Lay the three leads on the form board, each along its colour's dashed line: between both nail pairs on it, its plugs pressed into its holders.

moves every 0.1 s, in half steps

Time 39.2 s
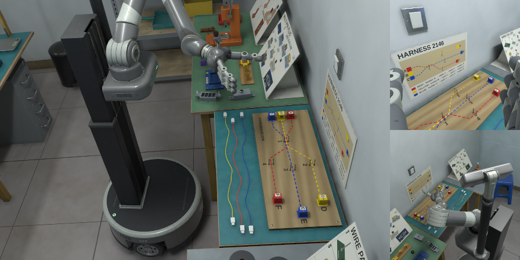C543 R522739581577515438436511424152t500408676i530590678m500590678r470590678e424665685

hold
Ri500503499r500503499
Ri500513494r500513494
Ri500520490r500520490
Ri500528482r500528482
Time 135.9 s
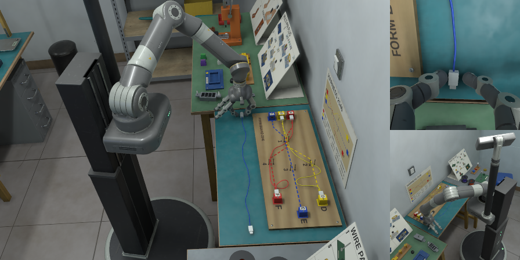C543 R518831622501600499400501502023t500476676i530622659m500522678r470623659e449690616

R500510500
R500500500t500499500
hold
hold
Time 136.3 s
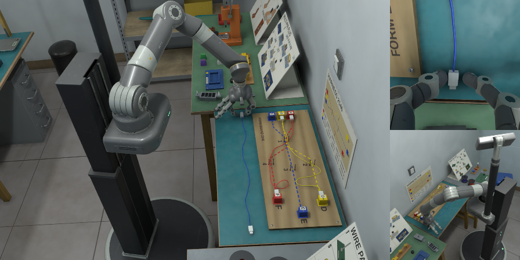C543 R518831622501600499400501502023t500476676i530622659m500522678r470623659e449690616

hold
hold
hold
Rt500505500i500502498m500495500r500502498
R500502498
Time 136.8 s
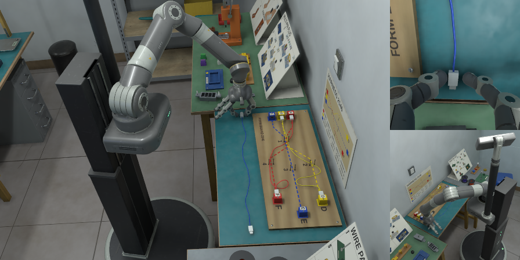C543 R518831622501600499400501502023t500476676i530622659m500522678r470623659e449690616

hold
Rt500505500m500495500
R502502500t500505500m500495500
R500498500t500505500m500495500
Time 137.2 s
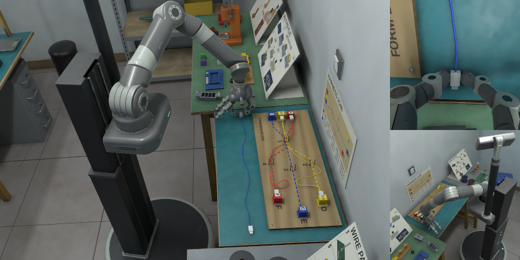C543 R518831622501600499400501502014t500481676i530621660m500519679r470622659e449690616

R502482500t500501500m500498499
R504464499t500505498i500502498m500490496r500501499
R518456493t500510495i500498502m500482492r500497502
R533460486t500514493i500494505m500478490r500493505
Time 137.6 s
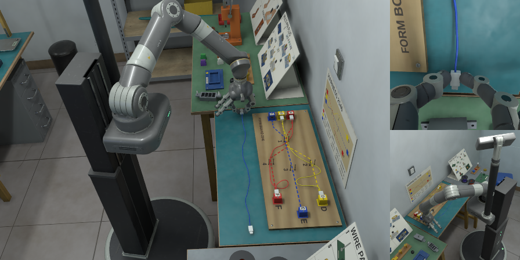C543 R520824622501600500400501502011t500482676i530620661m500517678r470620661e449686615

R561462478500498500500i500492506r500492506
R580464472t500514494i500491506m500479491r500495504
R590470465502498502500i500493505r500498501
R592478464502498502500i500492505
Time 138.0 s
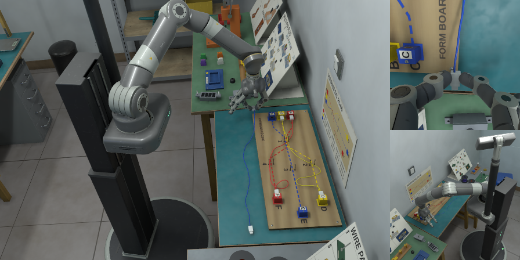C543 R536817616500600500400500501010t500483675i530611668m500516678r470609670e458687610

R587492467i500492505r500499500
R576506471r500495503
R550518481i500494503r500493504
R526522490
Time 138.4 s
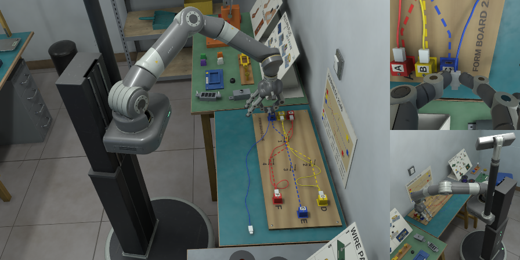C543 R552817610499600500400499500010t500483675i530603673m500516678r470605672e470693604

R509514497i500496502r500495503
Ri500496502r500496502
hold
hold
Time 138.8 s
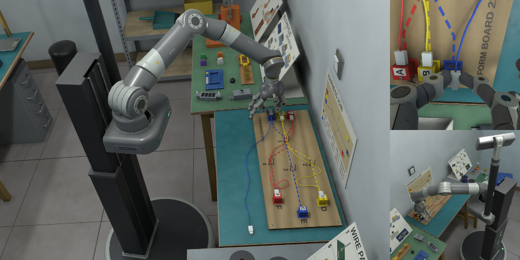C543 R553819610500600500400500500010t500483675i530598675m500516678r470599675e471695604

R500502500t500512496i500497501m500481493r500498501
R502504500t500509497m500486495r500497501
R502506500t500507498i500497501m500489497
R500506500t500505498m500492497
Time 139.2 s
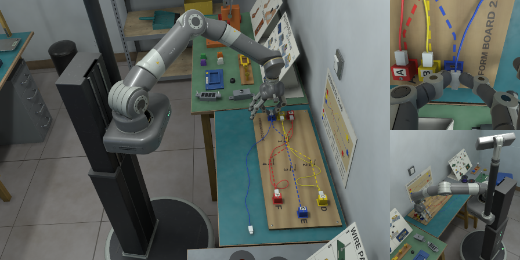C543 R553820610500600500400500500011t500483676i530595676m500517678r470596676e471696604

R498508500t500504499i500502499m500493498
R498510500t500503499i500506497m500494498r500504498
Ri500509496m500495498r500508496
Rt500502499i500510495m500496499r500510494
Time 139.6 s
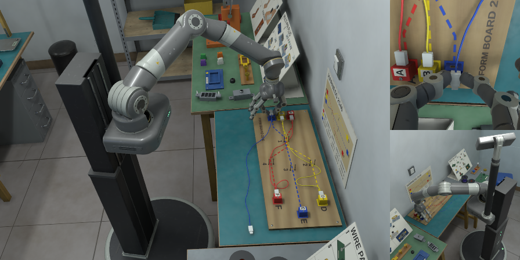C543 R553820610500600500400500500011t500483676i530599674m500517678r470599674e471696604

Ri500510494r500510494
Ri500509494m500496499r500509494
Rt500505498i500508495m500492497r500509495
Rt500516494i500505497m500475489r500505497
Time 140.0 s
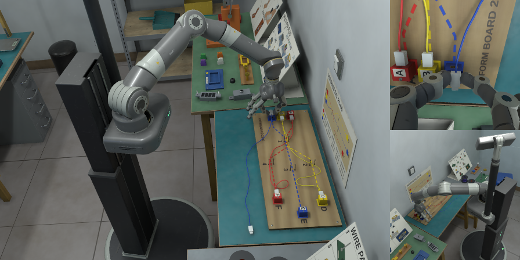C543 R553820610500600500400500500012t500482675i530610668m500517678r470610667e471696604

Rt500528486i500499501m500458476r500499501
Rt500535480i500493505m500448465r500493505
R498504498i500492505r500492505
R499490494t500534480i500492505m500449465r500492505
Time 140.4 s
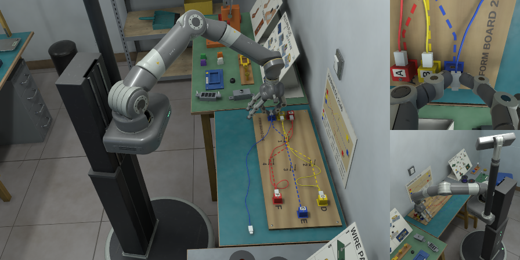C543 R554820610500600500400500500009t500484675i530607670m500516677r470608670e471696604

R499478484i500494504r500493504
R500482464i500494503r500493504
R503496448
R502518456
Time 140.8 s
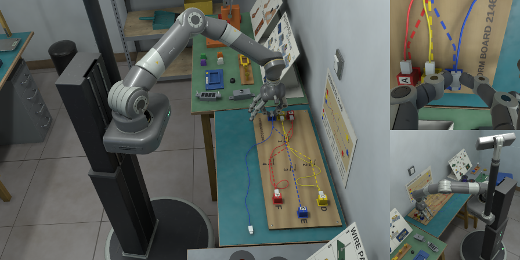C543 R554818603500600500400500500009t500485674i530600674m500516677r470600674e472693602

R502530478i500497501r500497501
R501534496i500496502
R500530502
R500518502i500497501r500498501
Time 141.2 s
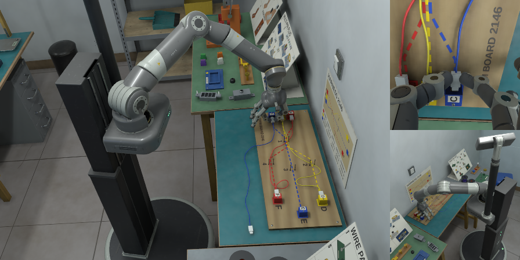C543 R554824600500600500400500500009t500485674i530596676m500516677r470597676e475697602

R500506500
hold
hold
R502500502498500500500
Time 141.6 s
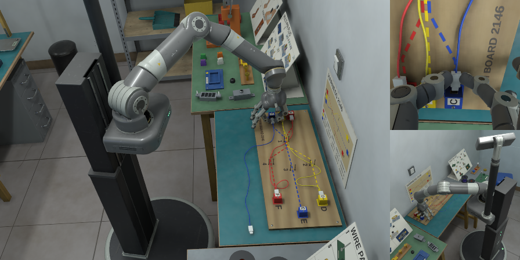C543 R554825601500600500400500500009t500485674i530594676m500516677r470595676e475697602

R503500505498500502500
R501500504
R500500502
R499500504
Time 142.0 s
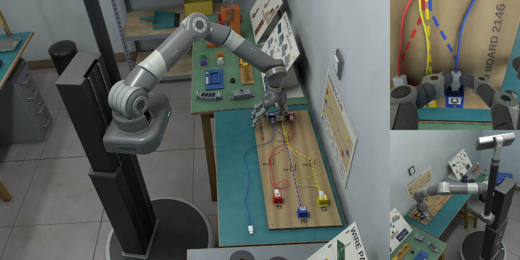C543 R554825601499600499400499500009t500485674i530594676m500516677r470595676e475698602

R501500508
R501500508
R500502510
R499502514
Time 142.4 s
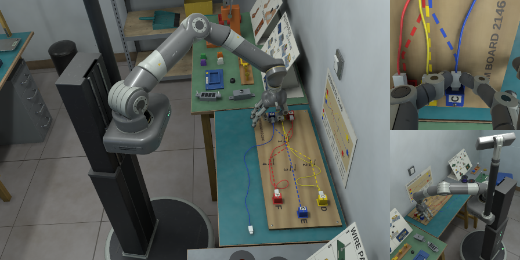C543 R555825602499600499400499500008t500485674i530594676m500516677r470595676e475699602

R499502516
hold
hold
R499504516
R498506522
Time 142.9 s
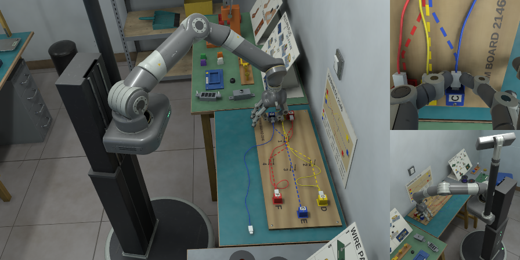C543 R555825603499600498400499500008t500485674i530594676m500516677r470595676e475699603

R499506526
R499506526
R499506528
R499506530
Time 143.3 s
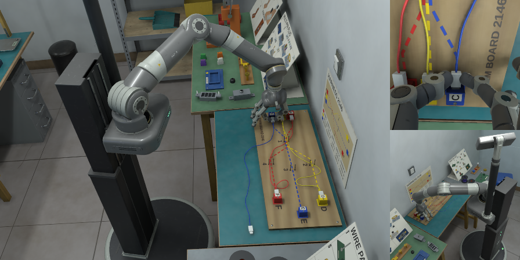C543 R555826603499600498400499500008t500485674i530594676m500516677r470595676e475700603

R499506530
R499506530
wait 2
R498506532
R498508534
hold
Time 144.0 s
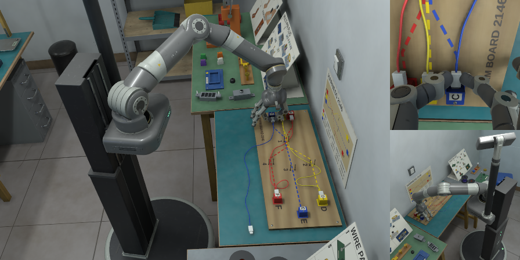C543 R555826604499600498400499500008t500485674i530594676m500516677r470595676e474700603

R499508528
R499508528
hold
R499508526t500531483m500450468r500499500
R499504518t500527486m500456474
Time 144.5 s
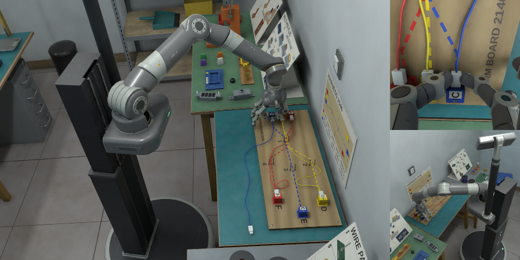C543 R555825604499600498400499500008t500485674i530594676m500517677r470595677e474700603

R499502506t500524489m500460478
R498500500t500522489m500463480
R499500494t500521490m500465482
R499502494t500520491m500467483
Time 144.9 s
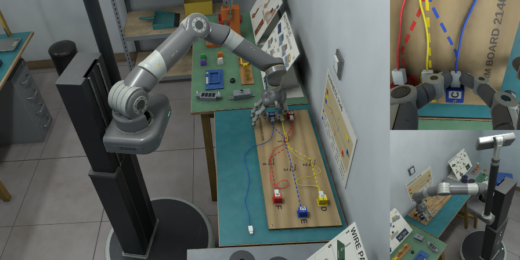C543 R554825604499600499400499500009t500484675i530594676m500516678r470594677e474699603

R499502492500502500500t500519491m500468484
Rt500519492m500469485
Rm500470485
R500500498500500500500t500518492m500470486 B500500500
R500500498
hold
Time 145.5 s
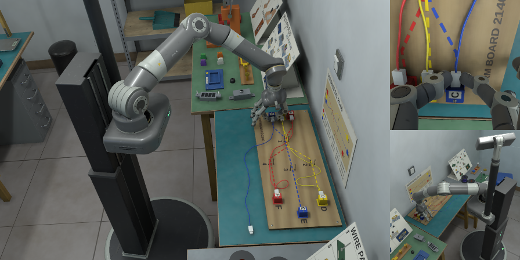C543 R554825604499600500400499500010t500484675i530594676m500517678r470594677e475699603

hold
Rt500516493m500474488
Rt500507498m500489496
Rt500499500m500501500
Rt500498500m500502500
Rt500497500m500502500
Rt500496500m500503500
Rt500494500i500513494m500504500r500513494
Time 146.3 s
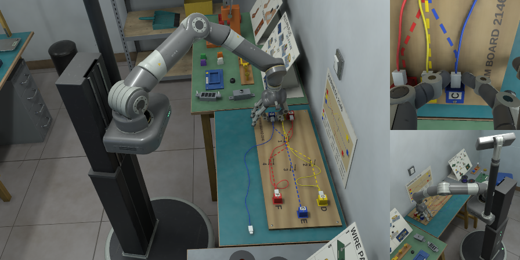C543 R554825604499600499400499501016t500481675i530594676m500520678r470594677e475699603

Ri500517491m500503500r500520489
Ri500520488r500523486
Rt500496501i500516489
R502498500t500496501i500514489r500512491
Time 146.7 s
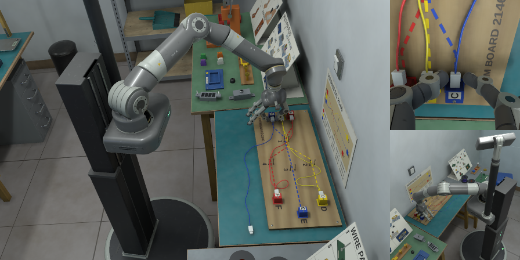C543 R554825604499600499400499501022t500478675i530614665m500523678r470616664e474699603

R500482498i500510492r500508494
R499462492t500495502
R492454474503500494500t500498501r500502498
R484456452508502489500t500500501r500502498
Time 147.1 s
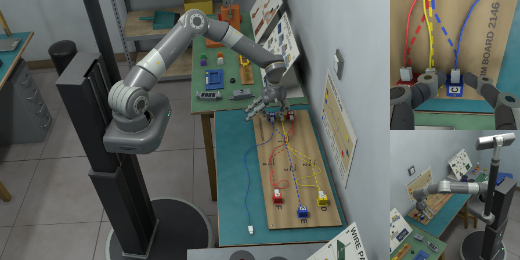C543 R554819601501600500400501501026t500474676i530624657m500523678r470622659e472692602

R476460431513502484500t500501500
R471468412518502479500r500503497
R470476405518504477500
R471478412516502479500r500504497e508418410
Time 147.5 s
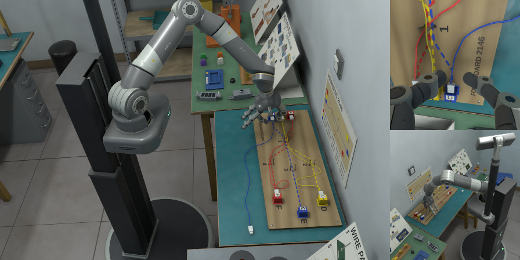C543 R549812584517598513401516504025t500475676i530624657m500523678r470622660e470673591

R472480418513502482500
R472480420513502484500r500503497
R472482418513500484500r500501499
R471486412513500486500
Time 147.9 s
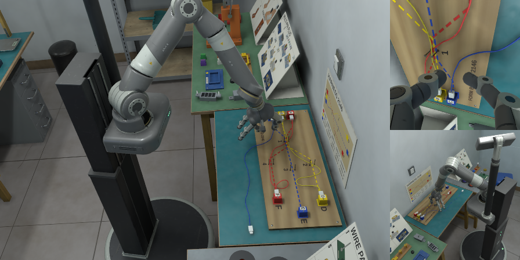C543 R543807566530593522405529508025t500475676i530624657m500523678r470625656e472660571

R470490405510500488500
R471494399508500491500
R470498397505500497500
R472500397504500499500
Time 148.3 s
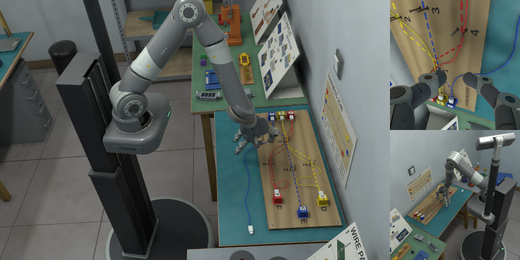C543 R537805544536589527407534511025t500475676i530624657m500523678r470625657e476658557

R471502399
R471502399
R469502399502500502500
R469504399
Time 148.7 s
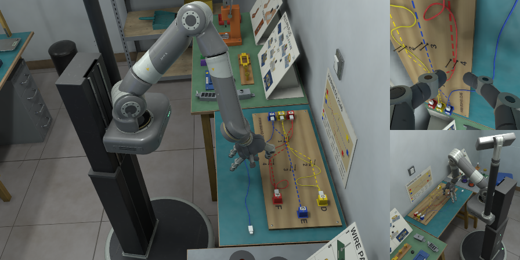C543 R531806522536589529407534511025t500475676i530624657m500523678r470625657e481659544

R472508397497498504500
R473512400492496509500
R473516402489496514500e526528478
R475520404485496518500e530536491
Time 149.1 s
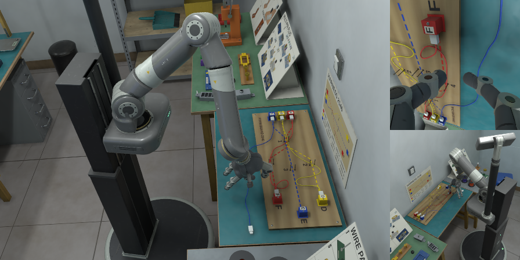C543 R525808499530592526405529508025t500475676i530624657m500523678r470625657e486664535

R475524404480496519500e531540497
R477526404478496520500e532544502
R477526404478496522500e536552502
R478526407478496522500
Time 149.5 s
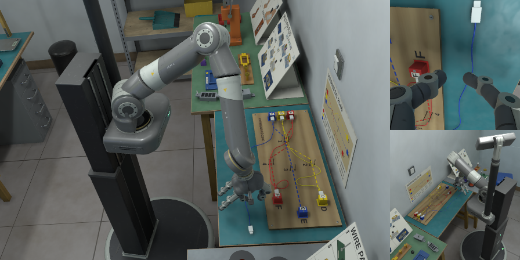C543 R519814478515598513401515501025t500475676i530624657m500523678r470625657e493674534

R479528411480496521500
R482532430483496517500
R488538453488496512500
R494540477
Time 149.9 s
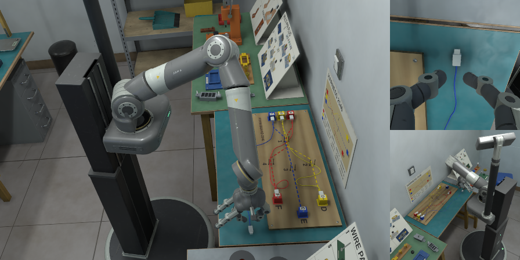C543 R515821462502600502400502497025t500475676i530624657m500523678r470625657e500686532

R499538494496500501500
R500524500
hold
hold
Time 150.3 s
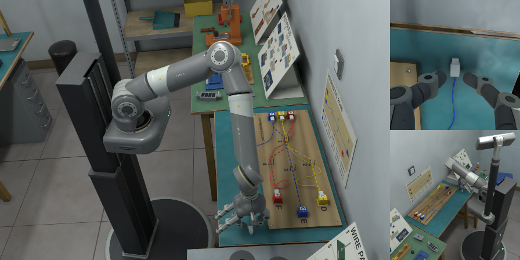C543 R515827461501600500400501496025t500475676i530624657m500523678r470625657e501690532

R500500500
hold
R500502500
R500506500
R498508502
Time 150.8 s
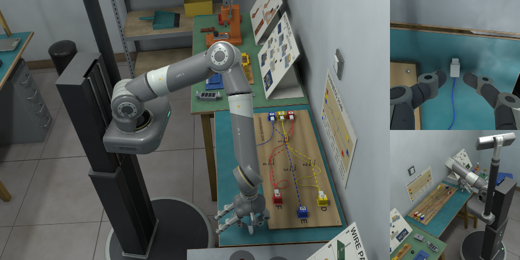C543 R515827461501600500400501497025t500475676i530624657m500523678r470625657e501690531

R498510502502498500500
R498508500
R500508498
R500508500
